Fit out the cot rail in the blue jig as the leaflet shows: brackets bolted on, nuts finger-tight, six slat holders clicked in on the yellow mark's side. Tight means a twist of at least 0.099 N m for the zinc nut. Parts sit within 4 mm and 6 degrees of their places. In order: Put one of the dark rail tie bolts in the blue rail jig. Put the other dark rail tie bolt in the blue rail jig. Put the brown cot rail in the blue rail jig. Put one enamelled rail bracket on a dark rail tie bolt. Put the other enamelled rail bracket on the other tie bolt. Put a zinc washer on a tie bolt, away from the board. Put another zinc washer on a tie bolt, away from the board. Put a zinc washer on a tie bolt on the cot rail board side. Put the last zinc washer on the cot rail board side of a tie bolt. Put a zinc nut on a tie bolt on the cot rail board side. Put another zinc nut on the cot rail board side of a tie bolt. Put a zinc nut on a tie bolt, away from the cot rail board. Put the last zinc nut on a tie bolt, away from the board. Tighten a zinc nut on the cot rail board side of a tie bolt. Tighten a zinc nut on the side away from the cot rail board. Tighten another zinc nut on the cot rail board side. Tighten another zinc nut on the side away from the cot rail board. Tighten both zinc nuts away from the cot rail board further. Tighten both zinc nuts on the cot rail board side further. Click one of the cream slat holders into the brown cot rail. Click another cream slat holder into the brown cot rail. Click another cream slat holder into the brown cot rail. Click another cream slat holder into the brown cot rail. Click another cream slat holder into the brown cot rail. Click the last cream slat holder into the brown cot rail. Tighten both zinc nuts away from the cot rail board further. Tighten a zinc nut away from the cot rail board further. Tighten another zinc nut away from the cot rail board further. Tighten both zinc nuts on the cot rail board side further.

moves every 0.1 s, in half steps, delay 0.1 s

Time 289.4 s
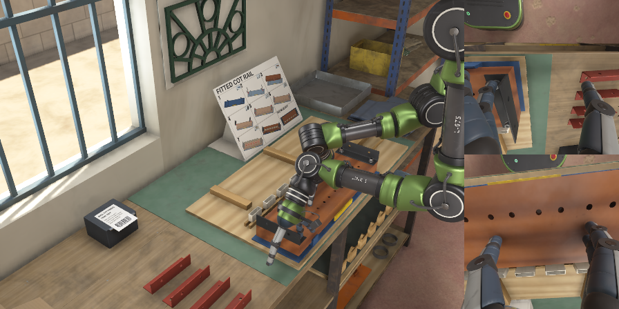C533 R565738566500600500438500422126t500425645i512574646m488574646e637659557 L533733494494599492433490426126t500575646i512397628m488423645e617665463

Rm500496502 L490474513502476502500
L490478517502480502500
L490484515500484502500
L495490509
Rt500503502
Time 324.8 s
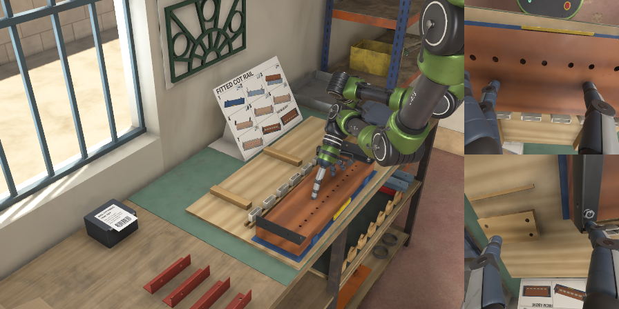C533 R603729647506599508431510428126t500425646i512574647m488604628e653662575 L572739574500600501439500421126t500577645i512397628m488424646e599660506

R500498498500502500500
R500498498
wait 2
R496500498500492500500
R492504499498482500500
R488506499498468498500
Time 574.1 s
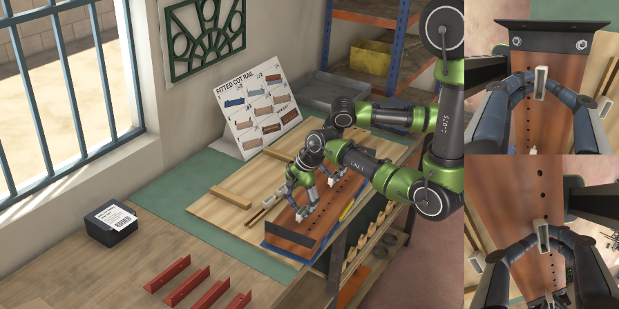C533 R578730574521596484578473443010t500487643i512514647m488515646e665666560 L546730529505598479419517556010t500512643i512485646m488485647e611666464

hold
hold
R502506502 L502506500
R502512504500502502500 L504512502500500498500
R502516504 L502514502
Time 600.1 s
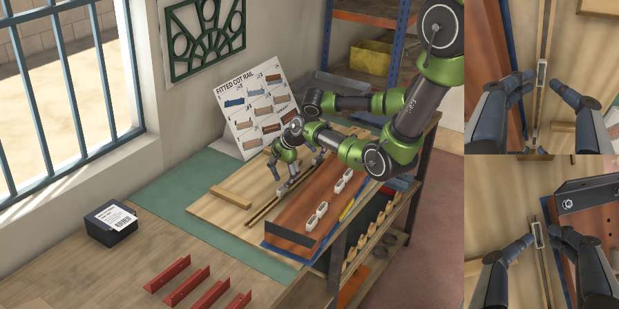C533 R574739627540591507571474434023t500479646i512519646m488520647e639658575 L538739581500600500422500562023t500521645i512480647m488480647e592662496

R500534498 L502534500
hold
hold
R502498498
hold
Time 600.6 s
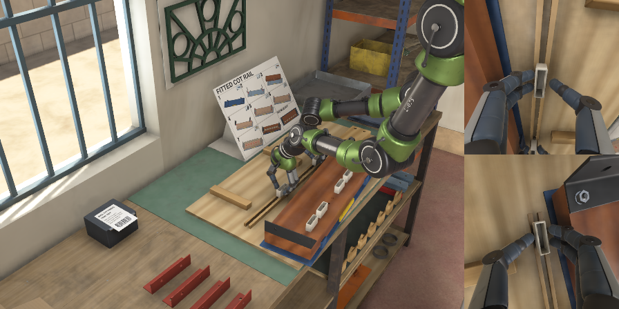C533 R574746627540591507571474434023t500479646i512519646m488520647e636656577 L537746581500600501422500562023t500521645i512480647m488480647e591661498

hold
Rt500505500i500496500m500495500 L500498498t500496500i500506499m500506499
hold
Rt500505500m500495500 Lt500496500i500506499
Rt500505500i500496500m500494500 Lt500496500i500505500m500505500
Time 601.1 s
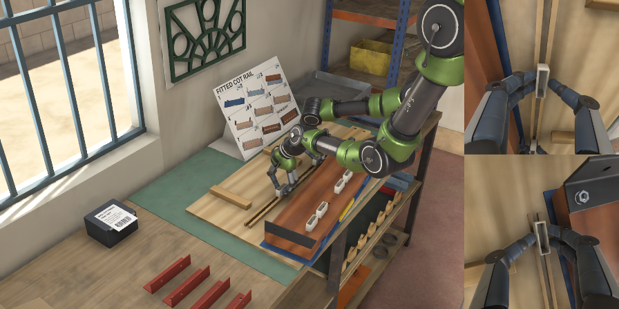C533 R574746627540591507571474434016t500483646i512517646m488516647e636657577 L537746581500600501422500562016t500518645i512485647m488484647e591661498

Rt500501499i500499500m500498499 Lt500496499i500504499m500503499
Rt500513494i500491497m500490496 Lt500483493i500513495m500513495
Rt500524487i500482492m500481491 Lt500473485i500522489m500522489
Rt500532481i500475488m500475487 Lt500470482i500524487m500524488
Li500526487m500525487
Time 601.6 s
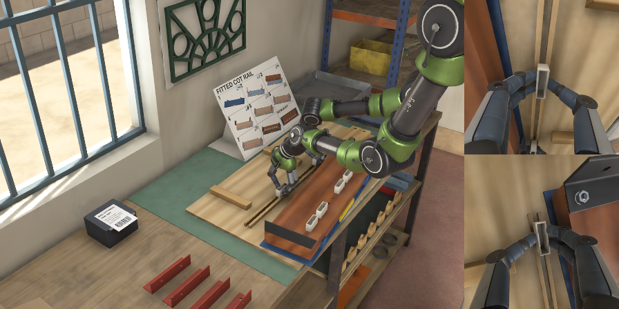C533 R574746627540591507571474434012t500486644i512515646m488514646e636657577 L537746581500600500422500562011t500514644i512486646m488486646e591661498

Rt500529484 Lt500472484m500526487
hold
Lt500473485
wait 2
R502472496 L502470496
R507446495 L507440493
R518418484 L526412481500498500500
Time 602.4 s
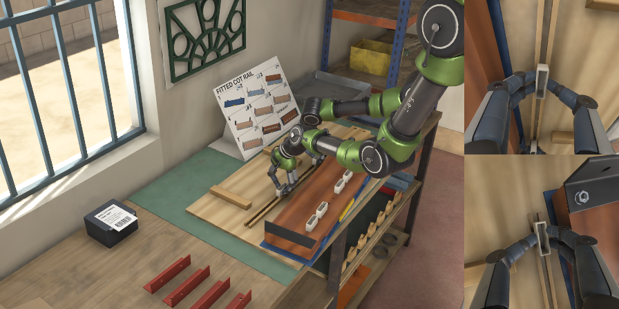C533 R574745627540591507571474434011t500486644i512514646m488514646e637657576 L538745581500600500421500562010t500514644i512486646m488486646e591662498

R534408468498500498500 L550402465
R561420440496498498500 L583422441496494496500
R586444419494496495500 L609450422495490493500
R604472403494496495500 L627478408495488491500
R606492401495494493500 L629496406495486491500
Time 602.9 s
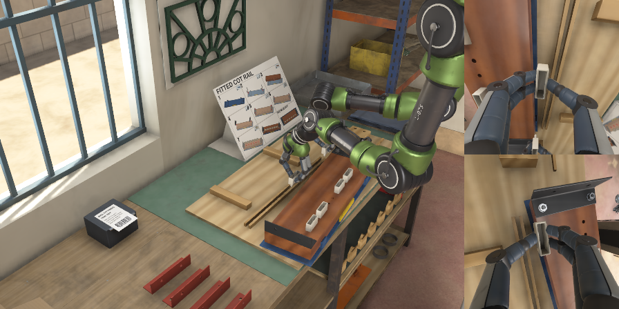C533 R582729619540591506571473435011t500486644i512514646m488514646e651663569 L549729573501600500420501560010t500514643i512486646m488486646e599665484

R594508412495492491500 L614510416495490493500
R575516428497488492500 L592518432496492496500
R545514455 L559516456
L529510477498498498500
R507504493 L509504493
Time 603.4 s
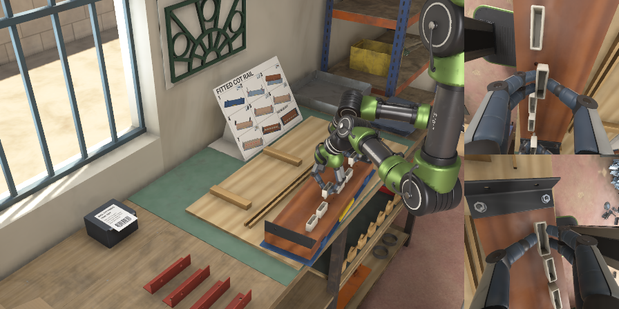C533 R601730602544590507574468441011t500486644i512514646m488514646e670666560 L572730557505600498416505554010t500514643i512486646m488486646e607666466

hold
R502500498
hold
hold
hold
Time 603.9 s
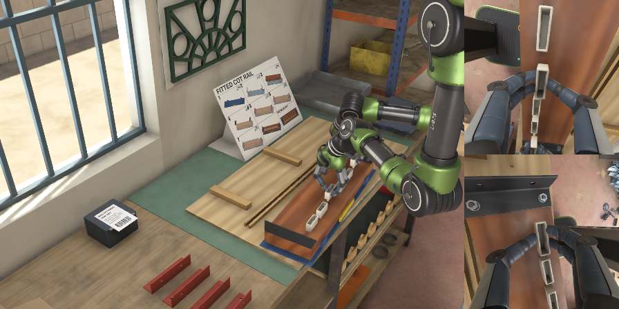C533 R601731601544590507574468441011t500486644i512514646m488514646e671666559 L572731556506600497416506553010t500514643i512486646m488486646e607666465

R502498498
hold
Lt500474486i500527486
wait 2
R504502496504498504500t500528485i500476488m500475488 L506500497502500504500
R504504496507494509500 L508502497501500506500
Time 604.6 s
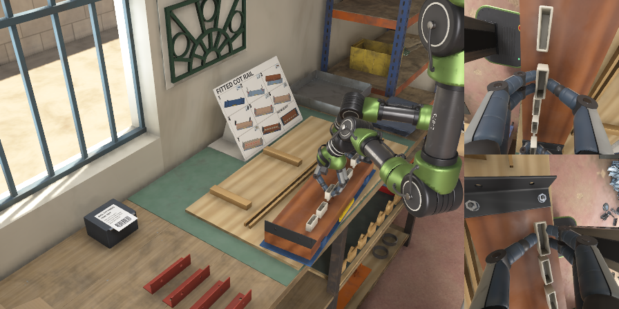C533 R602730601544590507574468441011t500486644i512514646m488514646e671666559 L572731556506600497416506553010t500514644i512486646m488486646e607666465

R507506495509494511500 L508506497501500506500
R505504494509494511500 L504508496
R504506496507496509500 L502512498
R502508498 L500514498
R502512500 L500516498
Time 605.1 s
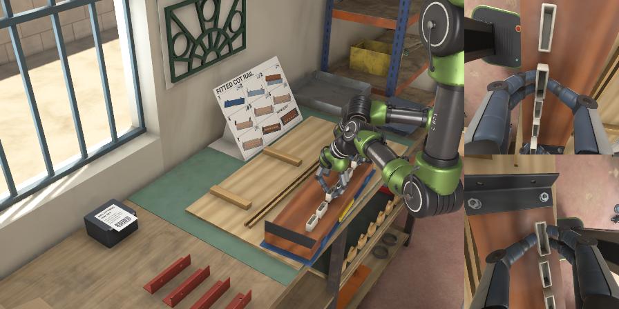C533 R602732601537592513578476442011t500486644i512514646m488514646e677666558 L573732556503600498416503553010t500514644i512486646m488486646e607666464

R500514500 L500516498
R500514498
R500514498 Lm500527486
R502512498
R502510498
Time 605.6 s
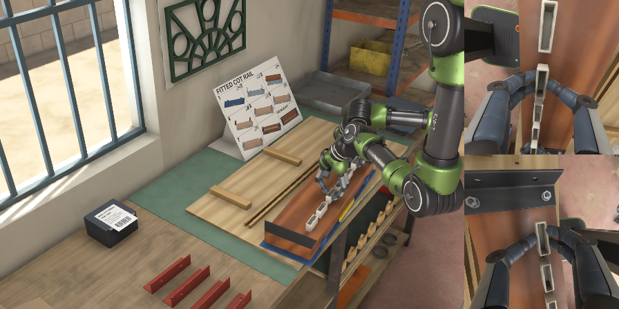C533 R602734601537592514579477442011t500486644i512514645m488514646e677666558 L573734556503600498416503554010t500514643i512486646m488486646e607666465

hold
hold
R502510498 L500510500
R502514498 L500514500
R502520498 L500518500
R502524498 L500520498
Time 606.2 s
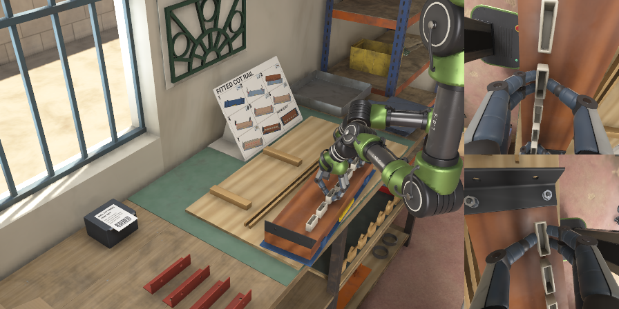C533 R602735601537592514579477442011t500486644i512514645m488514646e676666558 L573735556503600498416503554010t500514643i512486646m488486646e607666465

R502526498 L500524498
R504526498t500529483i500477490m500476488 L500526498t500475487i500527486
R502522496 Lt500472484i500525488m500525488
R502520496
R504510496 L500510500
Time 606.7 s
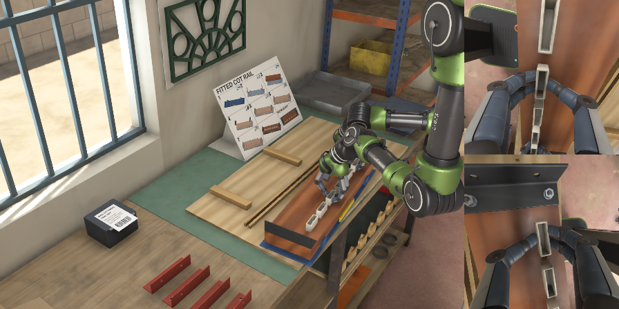C533 R602737601537592515579478442010t500488643i512515645m488515646e676666558 L574736556502600498416503554010t500513643i512486646m488486646e607666465

R504502496 L500500500
R504498496 L500496500
R504494496 L500492500
hold
hold
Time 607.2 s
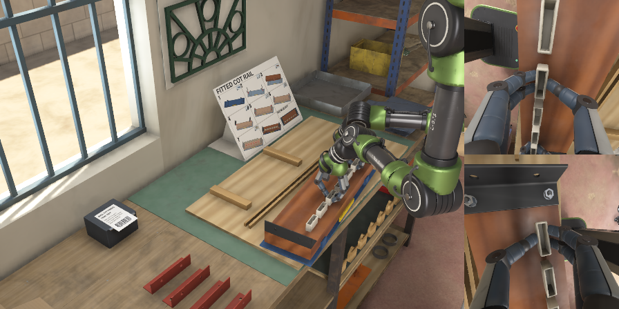C533 R602736601537592514579477442010t500487643i512515646m488515646e676666558 L573736556503600497416504553010t500513643i512486646m488486646e607666465

hold
Rt500522489i500482492m500481492 Lt500479489i500520491m500520491
R502496496t500508497i500494498m500493498 Lt500492497i500507498m500507498
Rt500499500i500501500m500501500 Lt500501500i500499500m500499500
R502496496t500498500i500502500m500502500 Lt500502500i500498500m500498500
Rt500498500i500503500m500503500 Lt500503499i500497499m500497499
Rt500497500i500504500m500504500 L500498498t500504499i500497499m500497499
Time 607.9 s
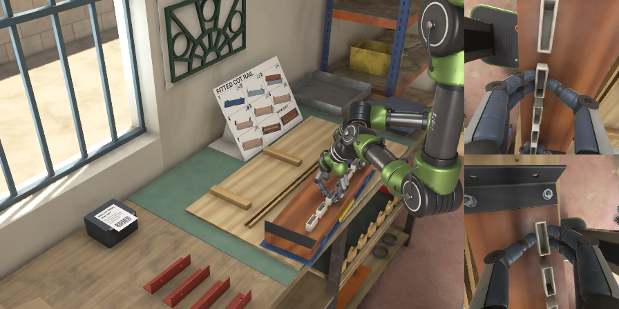C533 R602736601537592514579477442016t500483644i512517646m488516646e677666557 L573735556503600498416503554015t500516644i512483647m488483647e607666465

Rt500487500i500513500m500513500 Lt500514501i500486499m500487499
Rt500474500i500520500m500521500 Lt500522502i500480500m500480500
Rt500470501i500526500m500527500 Lt500528502i500474500m500474500
Rt500470501i500529500m500529500 Lt500530501i500472500m500472500
Rt500464499i500529500m500529500 Lt500530500i500472500m500471500
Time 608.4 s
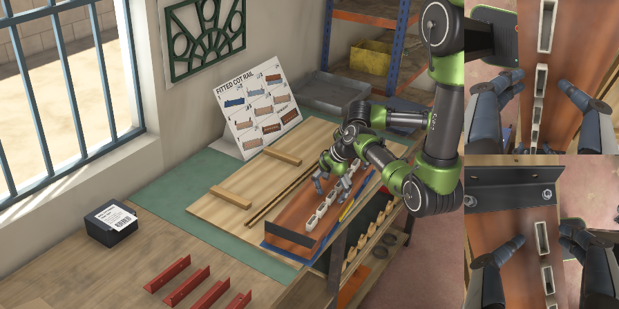C533 R602735601537592514579477442060t500462645i512539647m488539647e677666557 L573735556503600498416503553061t500540645i512462647m488462647e607666465

Rt500456495i500529500m500524500 Lt500529500i500471500m500471500
Rt500456492i500522500m500519500 Lt500519500i500477499m500481500
Rt500468491m500514499 Lt500512499i500486499m500487499
Rt500486494 Lt500505500
Rt500499500
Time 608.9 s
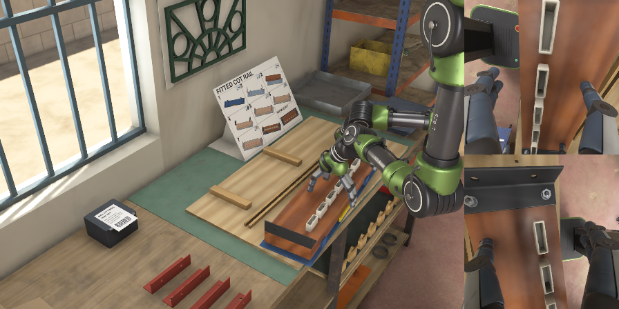C533 R602735600536592515579479442126t500412639i512574647m488572647e678666557 L573735556503600498416503553126t500573645i512426646m488428647e607666465

Rt500504503m500501500
Rt500507504
R502502498t500509505 L502496498
R496488496t500511506 L502480500
R491472493t500513506 L500464500
